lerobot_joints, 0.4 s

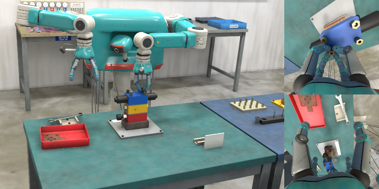R joints 91 62 -77 103 -78 88 107, 458 -232 245, 0 0 -100, -67 74 0, 126, tips 0 -73 123, 73 0 123, 0 73 123, -73 0 123. L joints 87 24 -71 82 88 -92 -165, 458 21 178, -1 2 -100, 49 -87 -2, 10, tips 0 12 123, 12 0 123, 0 -11 123, -12 0 123. Torso joints 481. Base. Camera 1977 -307 707, -92 20 -34, 19 98 5
{"right_j1.pos": 90.5, "right_j2.pos": 61.9, "right_j3.pos": -76.6, "right_j4.pos": 102.6, "right_j5.pos": -78.2, "right_j6.pos": 88.4, "right_j7.pos": 107.0, "right_grip.pos": 100, "right_thumb_x.pos": 0.0, "right_thumb_y.pos": -72.7, "right_thumb_z.pos": 123.1, "right_index_x.pos": 72.9, "right_index_y.pos": 0.0, "right_index_z.pos": 122.9, "right_middle_x.pos": 0.0, "right_middle_y.pos": 72.8, "right_middle_z.pos": 123.0, "right_ring_x.pos": -72.7, "right_ring_y.pos": 0.0, "right_ring_z.pos": 122.9, "left_j1.pos": 87.0, "left_j2.pos": 23.6, "left_j3.pos": -71.2, "left_j4.pos": 82.2, "left_j5.pos": 88.0, "left_j6.pos": -92.5, "left_j7.pos": -165.3, "left_grip.pos": 8, "left_thumb_x.pos": 0.0, "left_thumb_y.pos": 12.3, "left_thumb_z.pos": 122.9, "left_index_x.pos": 12.5, "left_index_y.pos": 0.0, "left_index_z.pos": 122.9, "left_middle_x.pos": 0.0, "left_middle_y.pos": -11.3, "left_middle_z.pos": 123.0, "left_ring_x.pos": -12.1, "left_ring_y.pos": 0.0, "left_ring_z.pos": 122.9, "t1.pos": 481.3, "forward.pos": 0.0, "left.pos": 0.0, "turn_left.pos": 0.0}

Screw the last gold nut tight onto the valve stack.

{"right_j1.pos": 91.7, "right_j2.pos": 62.2, "right_j3.pos": -76.0, "right_j4.pos": 102.3, "right_j5.pos": -77.2, "right_j6.pos": 89.6, "right_j7.pos": 106.9, "right_grip.pos": 100, "right_thumb_x.pos": 0.0, "right_thumb_y.pos": -71.8, "right_thumb_z.pos": 122.7, "right_index_x.pos": 72.5, "right_index_y.pos": 0.0, "right_index_z.pos": 122.8, "right_middle_x.pos": 0.0, "right_middle_y.pos": 72.4, "right_middle_z.pos": 122.8, "right_ring_x.pos": -72.6, "right_ring_y.pos": 0.0, "right_ring_z.pos": 123.0, "left_j1.pos": 88.8, "left_j2.pos": 24.4, "left_j3.pos": -71.6, "left_j4.pos": 82.4, "left_j5.pos": 89.8, "left_j6.pos": -92.5, "left_j7.pos": -113.6, "left_grip.pos": 15, "left_thumb_x.pos": 0.0, "left_thumb_y.pos": 16.4, "left_thumb_z.pos": 122.2, "left_index_x.pos": 16.9, "left_index_y.pos": 0.0, "left_index_z.pos": 122.8, "left_middle_x.pos": 0.0, "left_middle_y.pos": -15.3, "left_middle_z.pos": 123.0, "left_ring_x.pos": -16.6, "left_ring_y.pos": 0.0, "left_ring_z.pos": 122.9, "t1.pos": 470.1, "forward.pos": 0.0, "left.pos": 0.0, "turn_left.pos": 0.0}
